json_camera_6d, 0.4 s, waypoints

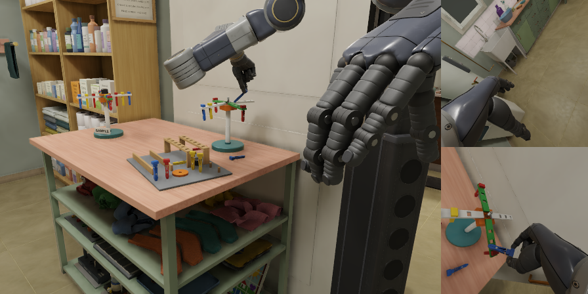R 95 -228 1262, 25 94 24, 31 -31 90, 9, tips 15 29 125, 16 62 126, 6 44 70, -10 40 61, -21 39 56. L 134 7 281, 0 96 29, 96 -8 26, 96, tips 15 12 123, 21 -106 124, 4 -106 125, -13 -107 122, -28 -104 102. Base. Camera 1215, 0 -96 -28
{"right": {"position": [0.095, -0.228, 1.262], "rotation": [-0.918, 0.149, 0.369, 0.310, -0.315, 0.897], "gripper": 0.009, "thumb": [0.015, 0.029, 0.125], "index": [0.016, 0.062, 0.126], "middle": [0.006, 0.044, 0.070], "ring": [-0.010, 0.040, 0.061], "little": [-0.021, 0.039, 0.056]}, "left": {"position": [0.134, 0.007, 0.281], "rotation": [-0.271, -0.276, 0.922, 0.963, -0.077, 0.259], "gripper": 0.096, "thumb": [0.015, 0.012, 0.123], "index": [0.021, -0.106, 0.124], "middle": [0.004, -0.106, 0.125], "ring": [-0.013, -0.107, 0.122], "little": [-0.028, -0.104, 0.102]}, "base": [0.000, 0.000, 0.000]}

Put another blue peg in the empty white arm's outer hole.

{"right": {"position": [0.104, -0.257, 1.301], "rotation": [-0.889, 0.393, 0.236, 0.095, -0.346, 0.933], "gripper": 0.000, "thumb": [0.015, 0.034, 0.123], "index": [0.016, 0.057, 0.125], "middle": [0.006, 0.043, 0.069], "ring": [-0.010, 0.041, 0.061], "little": [-0.021, 0.040, 0.055]}, "left": {"position": [0.134, 0.007, 0.281], "rotation": [-0.271, -0.276, 0.922, 0.963, -0.076, 0.260], "gripper": 0.096, "thumb": [0.015, 0.012, 0.123], "index": [0.021, -0.106, 0.124], "middle": [0.004, -0.106, 0.125], "ring": [-0.013, -0.107, 0.122], "little": [-0.028, -0.104, 0.102]}, "base": [0.000, 0.000, 0.000]}
